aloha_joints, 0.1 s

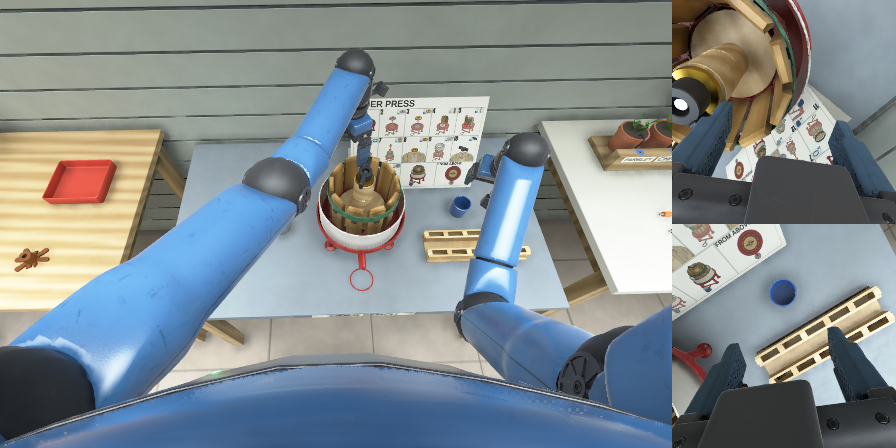R joints 20 17 99 0 -94 1, 574 -401 268, 35 -14 -93, -37 -93 0, 80. L joints -25 58 36 0 -93 143, 670 -60 307, 1 -1 -100, 88 47 1, 94. Torso joints 761. Base. Camera 96 -2 949, 48 -2 -88, -3 -100 0
[-0.437, 1.015, 0.628, 0.002, -1.627, 2.494, 1.00, 0.356, 0.299, 1.726, -0.008, -1.640, 0.016, 0.85, 0.761, 0.000, 0.000, 0.000]

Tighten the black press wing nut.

[-0.480, 1.034, 0.591, -0.001, -1.600, 2.646, 1.00, 0.356, 0.298, 1.727, -0.007, -1.641, 0.016, 0.85, 0.761, 0.000, 0.000, 0.000]
